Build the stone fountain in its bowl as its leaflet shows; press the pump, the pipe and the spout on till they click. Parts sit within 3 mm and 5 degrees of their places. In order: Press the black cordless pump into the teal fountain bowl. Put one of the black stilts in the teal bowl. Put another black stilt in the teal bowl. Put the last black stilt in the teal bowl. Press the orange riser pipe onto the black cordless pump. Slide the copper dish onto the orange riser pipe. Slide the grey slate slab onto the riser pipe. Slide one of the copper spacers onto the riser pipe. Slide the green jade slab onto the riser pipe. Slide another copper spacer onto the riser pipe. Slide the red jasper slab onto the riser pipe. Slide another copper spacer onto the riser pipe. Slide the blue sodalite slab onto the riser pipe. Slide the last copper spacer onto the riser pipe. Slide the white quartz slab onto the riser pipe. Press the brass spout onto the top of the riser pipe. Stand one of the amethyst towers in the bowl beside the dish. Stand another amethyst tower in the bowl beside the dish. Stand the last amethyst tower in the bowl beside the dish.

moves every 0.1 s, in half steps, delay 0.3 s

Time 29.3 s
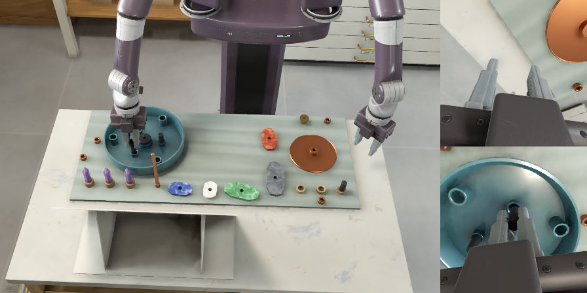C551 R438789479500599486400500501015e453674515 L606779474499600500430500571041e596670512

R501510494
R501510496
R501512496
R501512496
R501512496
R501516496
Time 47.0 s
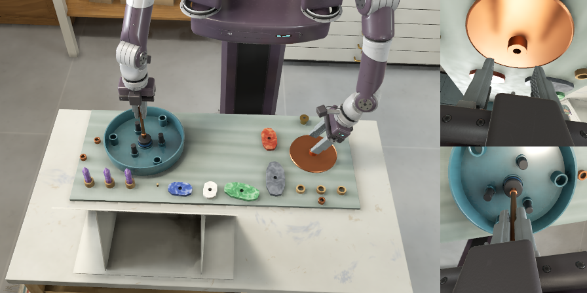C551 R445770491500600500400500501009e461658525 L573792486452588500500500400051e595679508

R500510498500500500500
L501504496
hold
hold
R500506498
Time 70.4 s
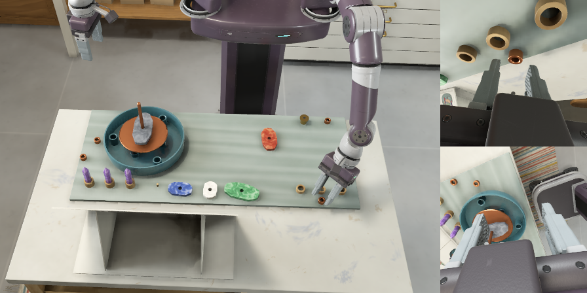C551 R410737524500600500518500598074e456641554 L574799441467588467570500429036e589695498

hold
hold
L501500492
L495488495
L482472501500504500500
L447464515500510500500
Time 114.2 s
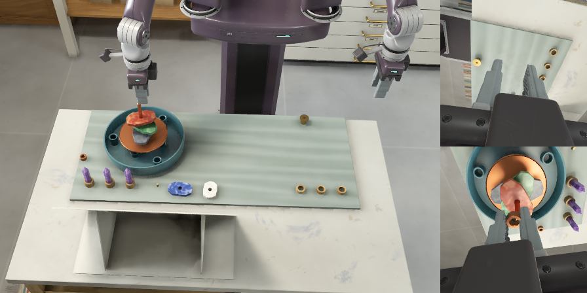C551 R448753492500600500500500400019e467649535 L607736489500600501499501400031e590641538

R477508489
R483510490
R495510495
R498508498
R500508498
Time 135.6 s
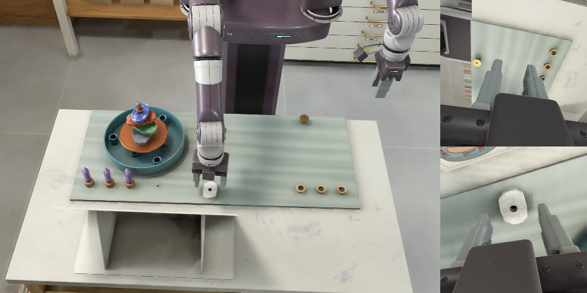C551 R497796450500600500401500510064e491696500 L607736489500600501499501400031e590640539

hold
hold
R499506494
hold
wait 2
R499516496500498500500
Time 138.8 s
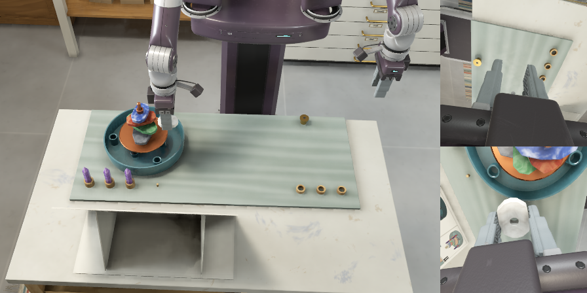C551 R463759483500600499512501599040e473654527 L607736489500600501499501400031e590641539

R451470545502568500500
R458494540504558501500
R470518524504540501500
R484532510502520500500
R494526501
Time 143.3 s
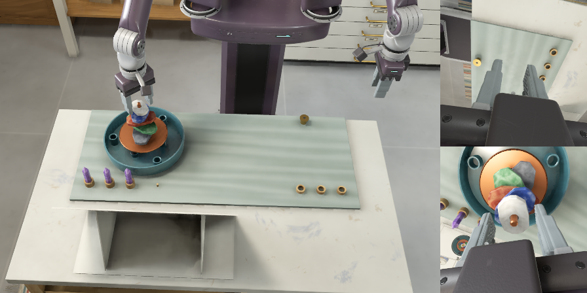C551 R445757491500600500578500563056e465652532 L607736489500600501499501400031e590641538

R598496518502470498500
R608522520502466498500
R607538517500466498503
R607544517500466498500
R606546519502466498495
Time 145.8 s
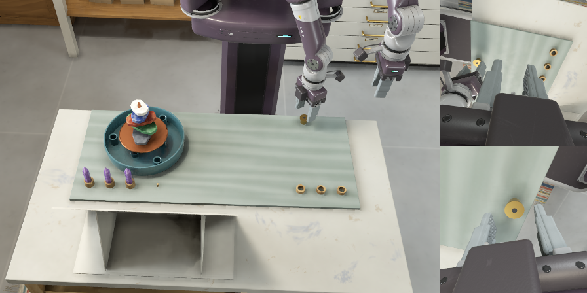C551 R571793519499600499451500587054e539679537 L607736489500600501499501400031e590641538

hold
hold
R494518497
R492534497502498498500
R494540497
R498538498
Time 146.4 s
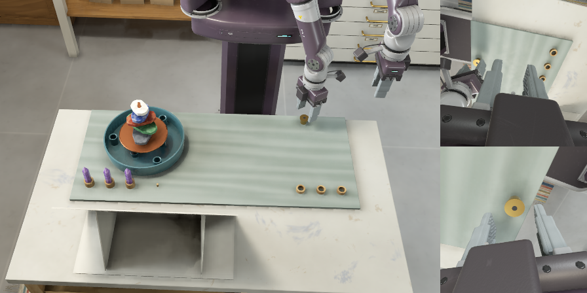C551 R571794519500600499451500587054e540680537 L607736489500600501499501400031e590641538

R500524498
R498512498500500500460
R498506498500500500460
R499502496500500500460
R500502498500500500490
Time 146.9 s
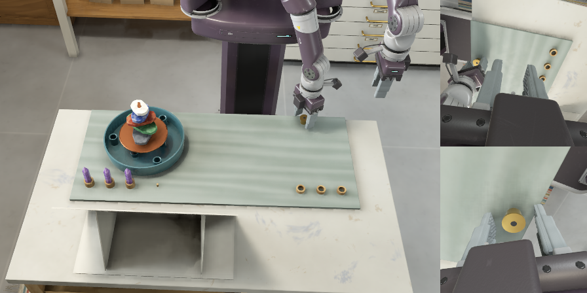C551 R570802519500600500450500587054e541686535 L607736489500600501499501400031e590641538

R498500498500500500490
R493486495500500500490
R479470491
R444460484
R410458477
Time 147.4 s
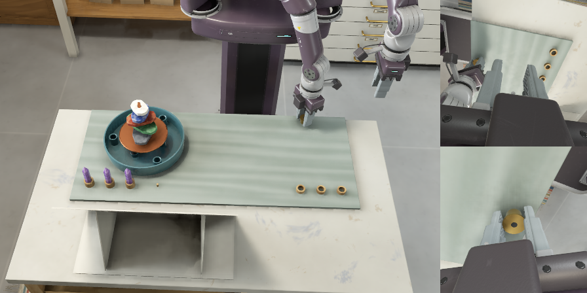C551 R570802519500600500450500587029e540684536 L607736489500600501499501400031e590641538

R393458472
R387458470
R387458470
R387458470
R385458469
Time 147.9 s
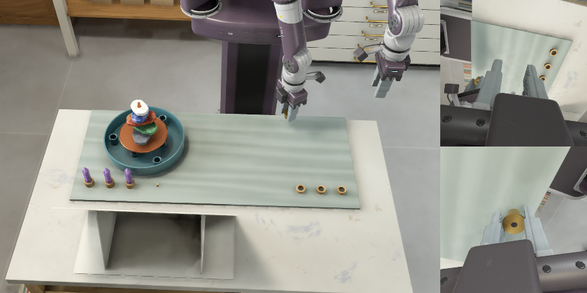C551 R550790514501600500450501587029e525670532 L607736489500600501499501400031e590641538

R385458469
R385458469
R387458470
R387458470
R385458467
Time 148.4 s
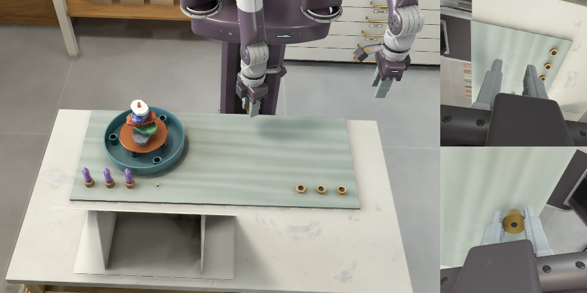C551 R519777506502600500450501587029e503657530 L607736489500600501499501400031e590641538

R385458469
R385458469
R387458470
R387458468
R385458467
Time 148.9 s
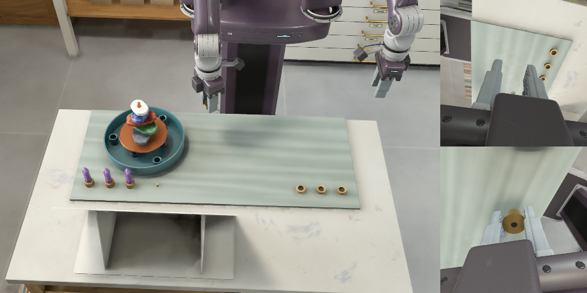C551 R488764498502600500450501587029e484650533 L607736489500600501499501400031e590641538

R385458467501500504500
R389462470
R397472471
R426494477
R460514486
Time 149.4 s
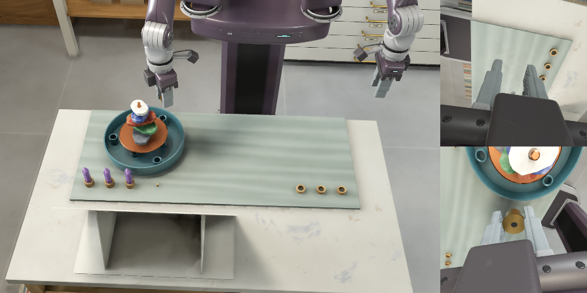C551 R458752490501600500450501587029e470649534 L607736489500600501499501400031e590641538

R483514491
R495506495
hold
hold
R501504504
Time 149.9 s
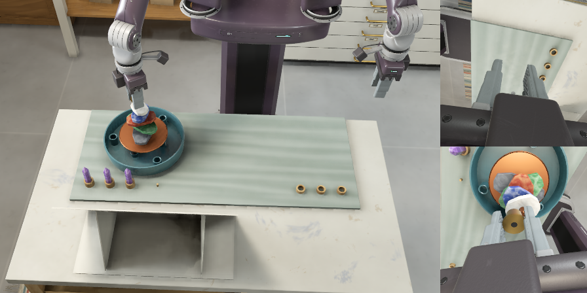C551 R444751487500600500450500587029e465651532 L607736489500600501499501400031e590641539

R503506510
R504506515
R504506517
R503506508
R500508500
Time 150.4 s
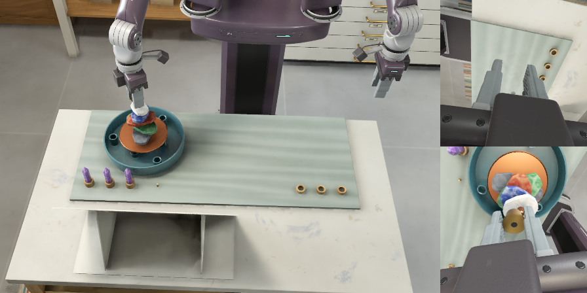C551 R444752489500600500450500587029e465650533 L607736489500600501499501400031e590641539

R499510496
R499510496
R501512496
R501516496
R501516496
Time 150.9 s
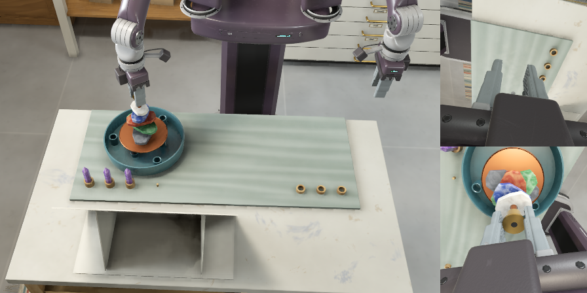C551 R445753491500600500450500587029e465651533 L607736489500600501499501400031e590641538

R501514496
R500514498
R500514498
hold
R501508496
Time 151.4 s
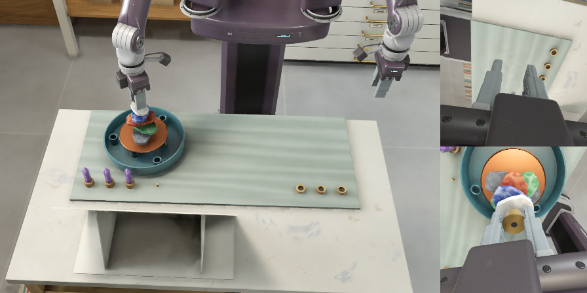C551 R445756491500600500450500587029e465652532 L607736489500600501499501400031e590641538

hold
hold
R501504496
R501502496500500500514
R501502496500500500512
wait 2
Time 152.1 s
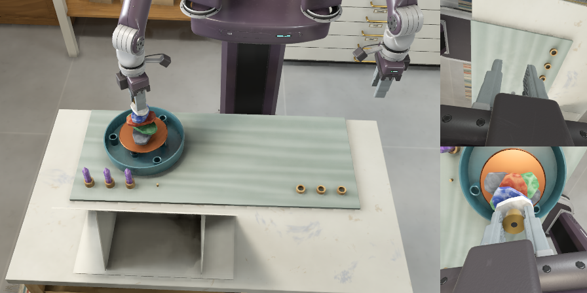C551 R445757491500600501450499587029e465652532 L607736489500600501499501400031e590641538

R500500498
R501484496
R497466493
R490456482
R481460465
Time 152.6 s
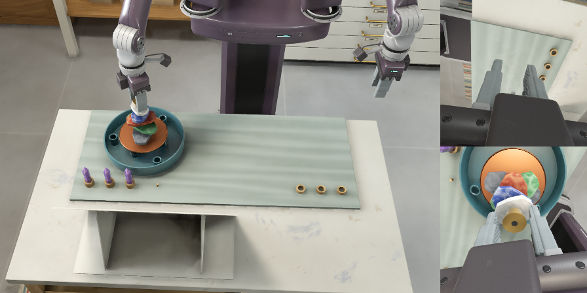C551 R445755491500600500450500587041e465651533 L607736489500600501499501400031e590641539

R468496441
R457532421500502500504
R450552412497502504500
R448560410495500507497
R448564410492500511500
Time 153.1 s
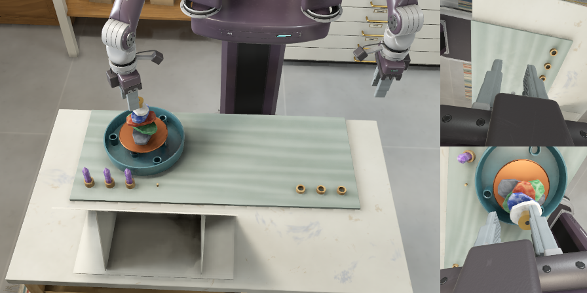C551 R439750479500600500451500587045e462655527 L607736490500600501499501400031e590641538

R450566412490500515500
R458580425490500515500
R468590443492500511500
R481576465
R492554483
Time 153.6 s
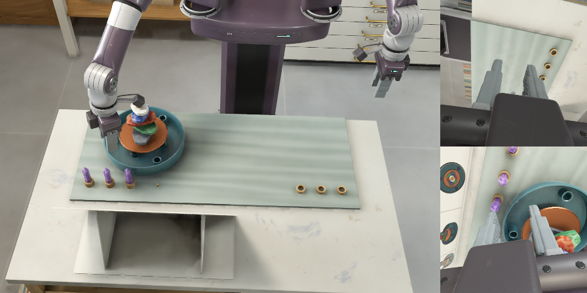C551 R426768457491599496451499587042e455678511 L607736489500600501499501400031e590641539

R497530492497500504500
hold
hold
hold
hold
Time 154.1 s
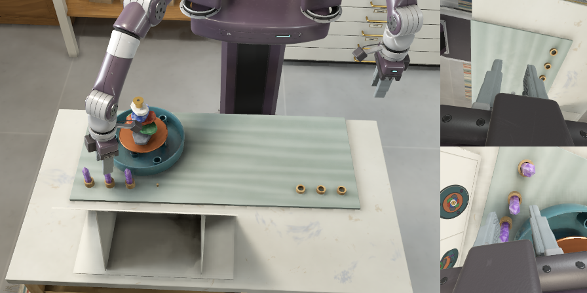C551 R423780453488599493451500587042e454688507 L607736490500600501499501400031e590640539

hold
R499520496
R497536495
R497544495
R499542496
R499526494
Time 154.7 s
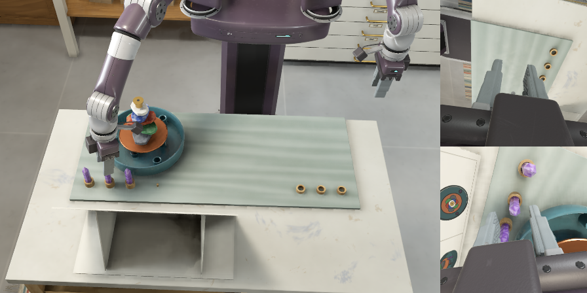C551 R423783453488599493451500587042e453691507 L607736490500600501499501400031e590641539

R499512494498500500460
R501506496500500500460
R501504496500500500473
R499504496
R499500496
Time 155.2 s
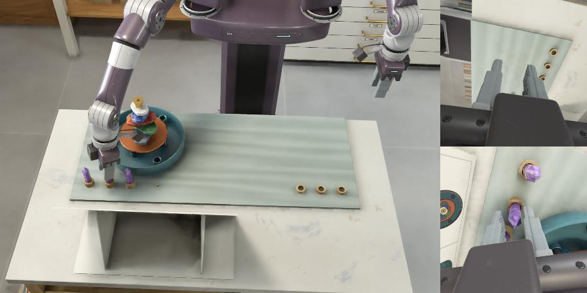C551 R423789453488599493451500587015e453695506 L607736489500600501499501400031e590641539

R499484496
R501458496
R506426499502504500500
R518404505502508498500
R544414516502520498500
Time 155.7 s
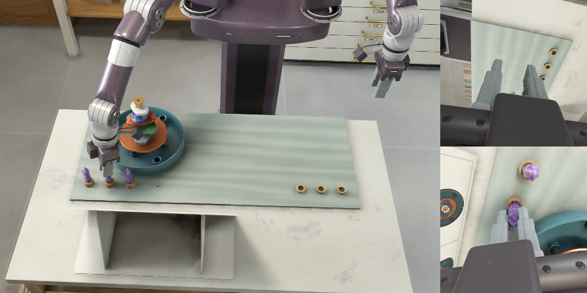C551 R423784453488599492451501587015e453691507 L607736489500600501499501400031e590641539

R572442531502532500500
R591484539502538500500
R601518545500542498500
R601540545500544498500
R591546539500540498500
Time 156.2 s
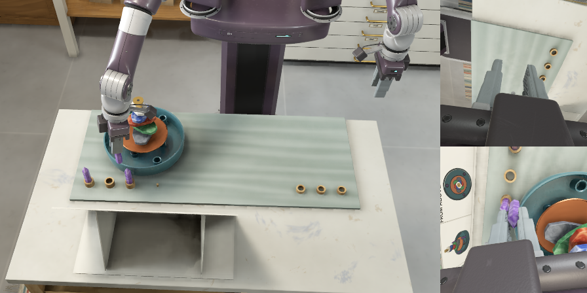C551 R438766460486599495471500596015e463671513 L607736490500600501499501400031e590641539

R561546527502526498500
R529540512502512498500
R508526501500504498500
hold
hold
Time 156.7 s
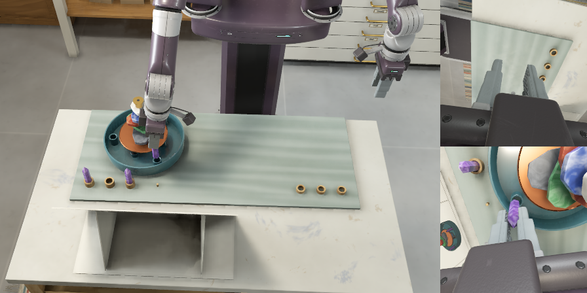C551 R457777470485599500500500600015e473671513 L607736489500600501499501400031e590641539

R501502496
hold
R496506497
R494510499
R494510497
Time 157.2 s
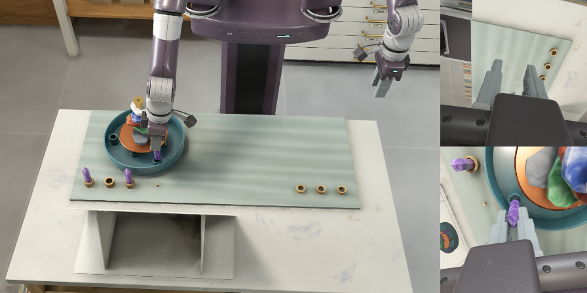C551 R457777470486599500500500600015e473671513 L607736489500600501499501400031e590641539

R497510495
R499510496
R501512496
R501514496
R501514496500498500500
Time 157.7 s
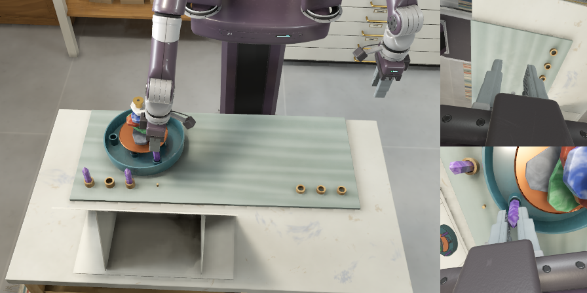C551 R456779470486599500500500600015e472673512 L607736489500600501499501400031e590641539

hold
hold
hold
R498512498
R498522498
R498526498
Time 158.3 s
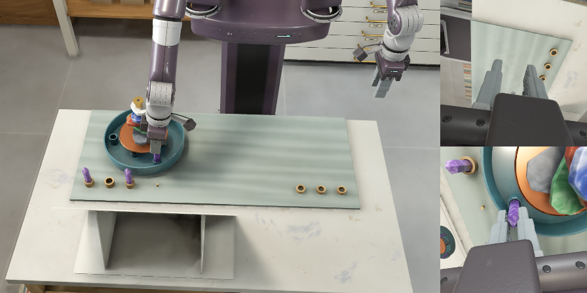C551 R456781470486599500500500600015e472674511 L607736489500600501499501400031e590641539

R498526498
R498518498500502500500
R499510496500502500514
R499506496502500500512
hold
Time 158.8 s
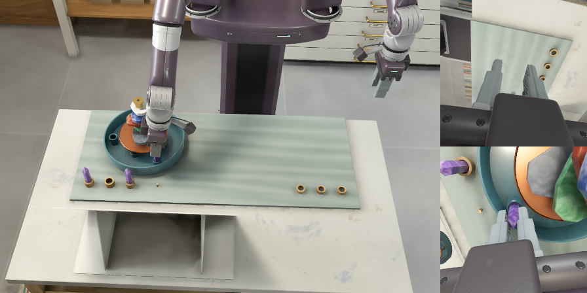C551 R456786470486599500500500600015e472677510 L607736489500600501499501400031e590641539

hold
R500500498
R500484498
R497466495
R486456484500492500500
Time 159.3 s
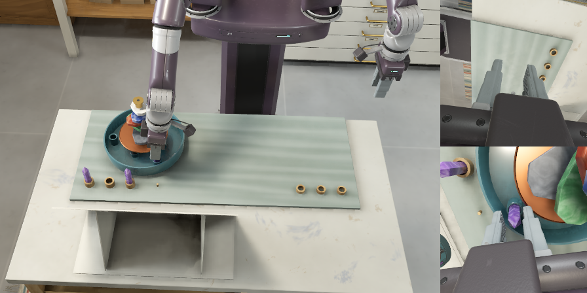C551 R456787470486599500500500600027e472678510 L607736489500600501499501400031e590641539

R474456472500480498500
R450472452501462494500
R432492436503448490515
R433506434506448487500
R442512443506454485500
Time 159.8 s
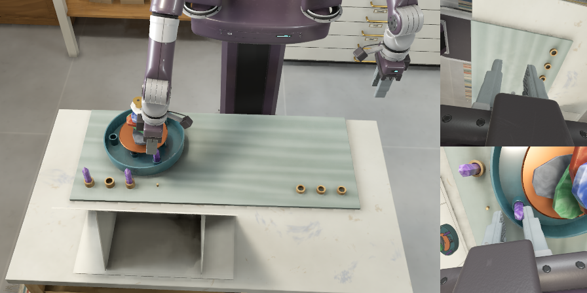C551 R452776467487599498489500599027e468673511 L607736490500600501499501400031e590641539

R463524462504472488500
R482532481503488494500
R495524491500496498500
hold
hold
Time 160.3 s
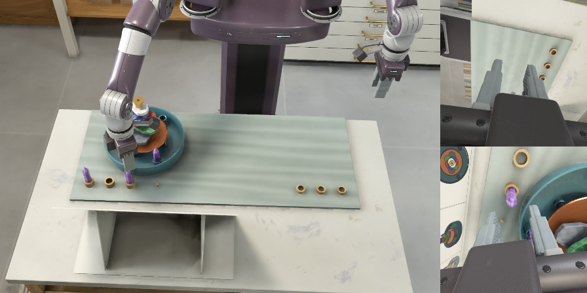C551 R438779454500600500452500588042e458688505 L607736489500600501499501400031e590640539

hold
R499520492
R501536492500502502500
R501542494
R501540494
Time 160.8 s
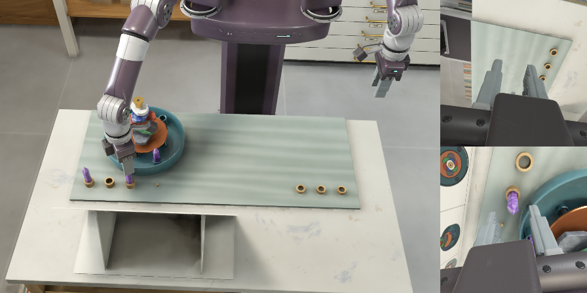C551 R438781453500600500451500587042e458690505 L607736489500600501499501400031e590641539

R499528496
R499514496500500500460
R499506496500500500460
R499504494500500500463
hold
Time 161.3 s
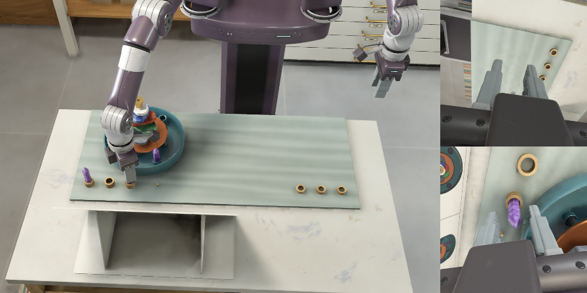C551 R438789453499600500452500588042e458695504 L607736489500600501499501400031e590641539

R499500494
R499484494
R501462496
R504432499
R512408504502498500500
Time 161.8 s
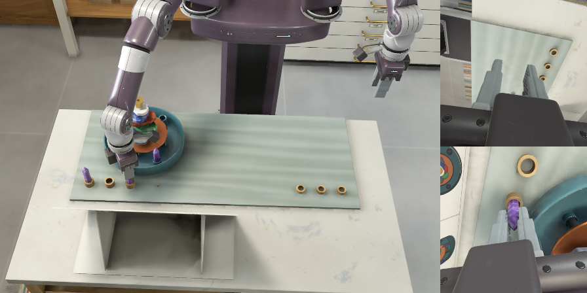C551 R438789453499600500452500588015e458694504 L607736489500600501499501400031e590641539

R528404516502494500500
R548414531502488498500
R570444546502484498500
R585474557504480499500
R588500565504478499500
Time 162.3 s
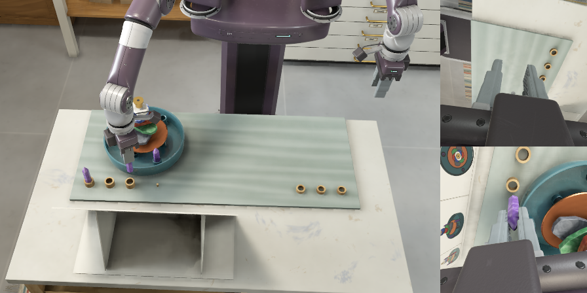C551 R442767456499600499449500586015e463673511 L607736489500600501499501400031e590641539

R582516574502478498500
R562522586502474498500
R541522597502472498500
R511524605502474498500
R485524607502474498500
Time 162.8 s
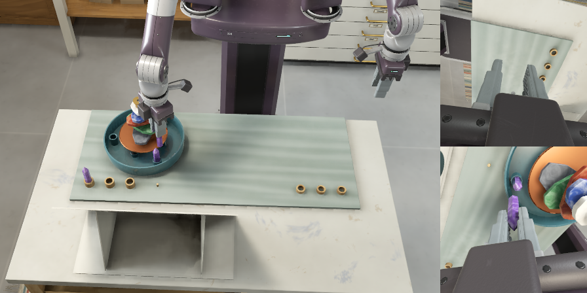C551 R464763475499600499433500574015e474658522 L607736489500600501499501400031e590641539

R465522602502476498500
R454522592502478500500
R462528567504484501500
R474536539504492503500
R488542514502496502500
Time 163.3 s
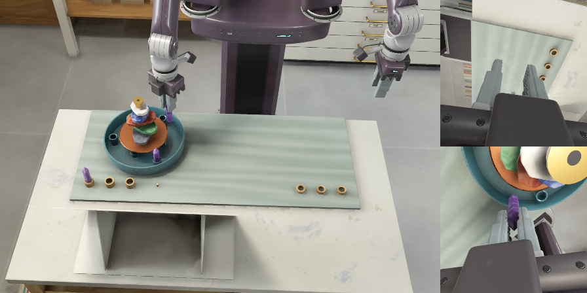C551 R462768503500600499417501556015e471652535 L607736490500600501499501400031e590641538

R495542503
R498526498
hold
hold
hold
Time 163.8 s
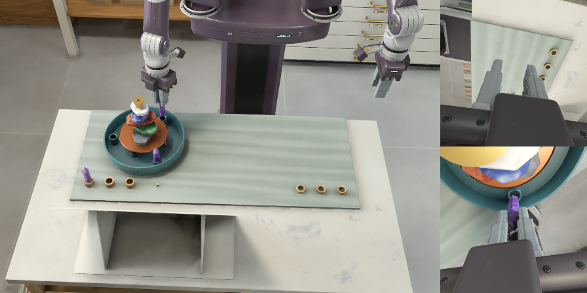C551 R457778511500600500414499550015e466657532 L607736489500600501499501400031e590641538

R500506498
R500510500500500498500
R498512498
R498510498
R500510498
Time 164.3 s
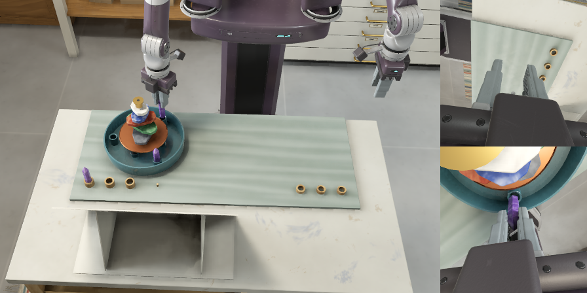C551 R457778512500600500414500550015e466658531 L607736489500600501499501400031e590641538

R500512498
R501514496
R501512496
R500508498
hold
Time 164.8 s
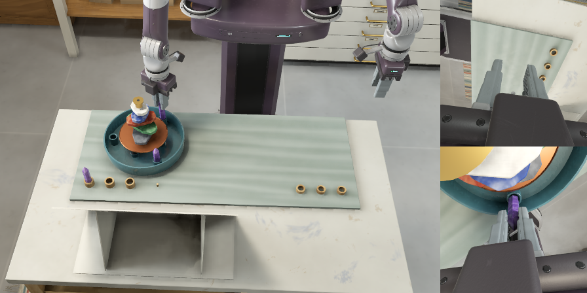C551 R457781512500600500414500550015e465660530 L607736489500600501499501400031e590641538

hold
hold
R500512498500502500500
R500522498
R500526498
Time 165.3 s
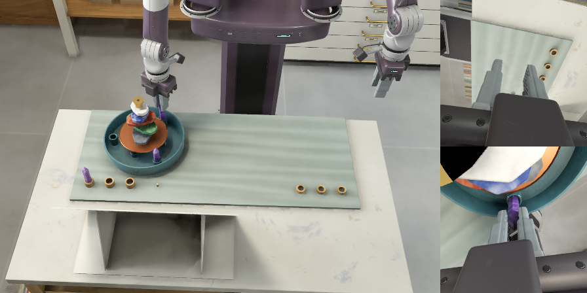C551 R457782512500600500414500550015e465660530 L607736489500600501499501400031e590641538

R500524498
R500518498
R500510498502500500514
R500506498502500500512
hold
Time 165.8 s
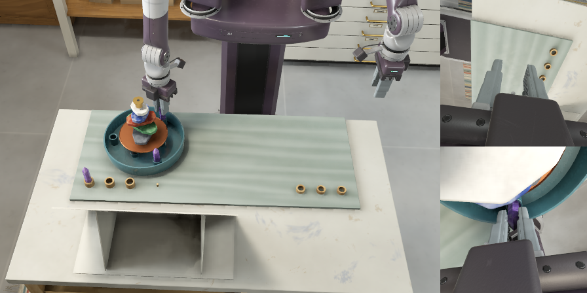C551 R457787512500600499414500551015e464665527 L607736489500600501499501400031e590641538

hold
R501498496
R501482496
R496460497
R476434501500496500500
R451424503498492502500
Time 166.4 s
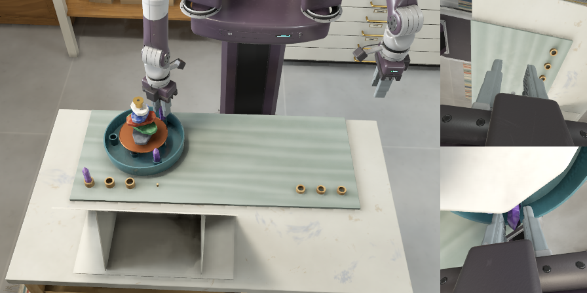C551 R457787512500600500414500551027e464663528 L607736489500600501499501400031e590641538

R419448504498488502500
R393480503498484502515
R385504485497480504500
R388518462497478504500
R407522430495478503500
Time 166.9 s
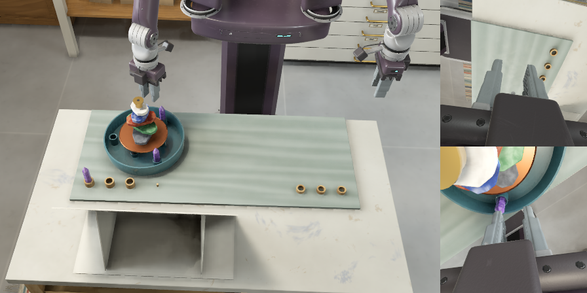C551 R443771513499600497411501545029e459654538 L607736490500600501499501400031e590641538

R427520407495478505500
R445520391495478505500
R458520383493480503500
R467518378493480503500
R471518377493482503500
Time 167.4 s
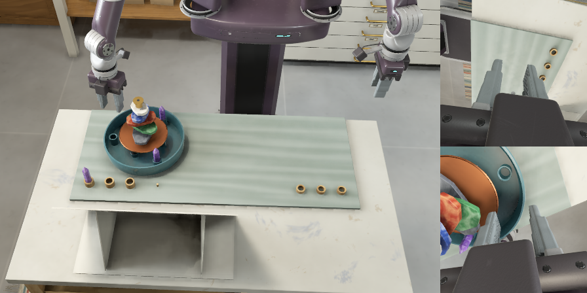C551 R418775497499600493403500525042e446666529 L607736489500600501499501400031e590641538

R471518377492482503500
R473518381492482501500
R479514406494486501500
R485512435496492501500
R491508462496496501500
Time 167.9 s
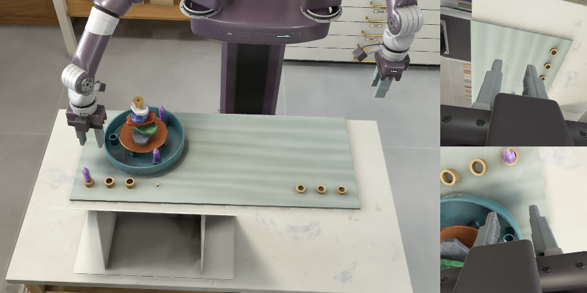C551 R410779464499599489400500507042e442687514 L607736489500600501499501400031e590641539

hold
hold
hold
R499518490500494500500
R500532488500490500500
